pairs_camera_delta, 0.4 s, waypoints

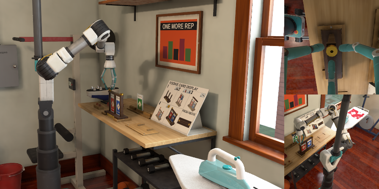R -231 -47 2365, 0 98 19, 100 2 -8, 35, tips 0 -24 200, 19 13 199, -21 12 199. Base. Camera 590, 1 -98 -19

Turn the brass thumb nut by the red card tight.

position x=+0 y=+2 z=+1 rotation rx=+0.2 ry=-19.7 rz=-3.7 grip=+1 thumb thumb_x=+0 thumb_y=+0 thumb_z=-1 index index_x=+2 index_y=-1 index_z=+1 middle middle_x=+0 middle_y=+0 middle_z=+0 | base forward=+0 left=+0 turn_left=+0.0
